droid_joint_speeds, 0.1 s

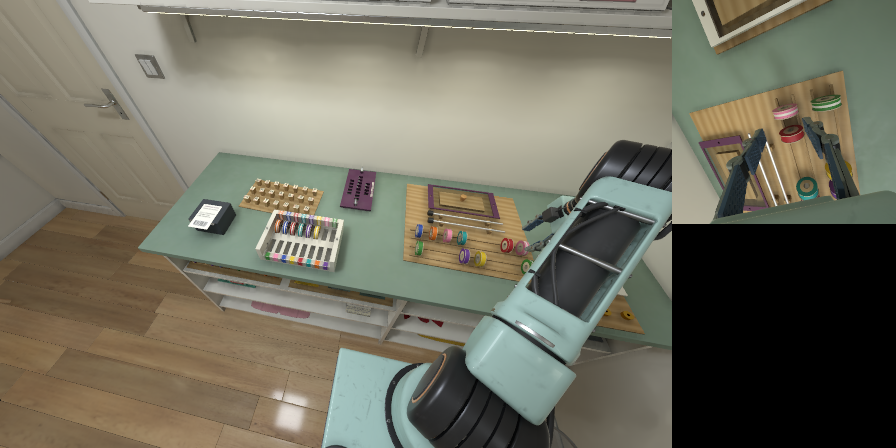R joints 32 61 -12 66 26 46 37, 591 -392 906, 23 0 -97, -97 1 -23, 66. Torso joints 433. Base. Camera -6 150 1563, 62 13 -78, 20 -98 0

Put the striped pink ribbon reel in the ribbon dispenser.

[0.08, 0.16, 0.00, -0.24, 0.00, 0.08, -0.02, 0.52, 0.000, 0.000, 0.000, 0.00]
